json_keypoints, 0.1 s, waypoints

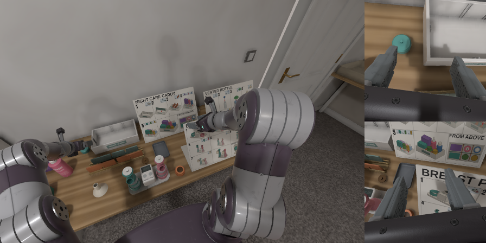R 442 -271 317, 73 26 -63, 34 -94 1, 58. L 671 315 143, 68 -11 -73, -15 -99 1, 82. Base. Camera 18 -30 814, 65 -27 -71, -38 -93 0
{"right": {"points": [354.9, -302.5, 393.1, 429.0, -234.6, 316.8, 455.9, -308.3, 317.6]}, "left": {"points": [589.9, 327.5, 230.6, 663.5, 264.2, 143.5, 678.4, 365.3, 142.6]}, "base": [0.0, 0.0, 0.000]}

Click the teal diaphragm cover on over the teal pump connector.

{"right": {"points": [355.2, -303.5, 393.3, 428.8, -235.1, 316.8, 456.0, -308.7, 317.3]}, "left": {"points": [612.2, 339.0, 220.5, 691.9, 281.5, 134.8, 699.4, 383.4, 134.3]}, "base": [0.0, 0.5, 0.000]}
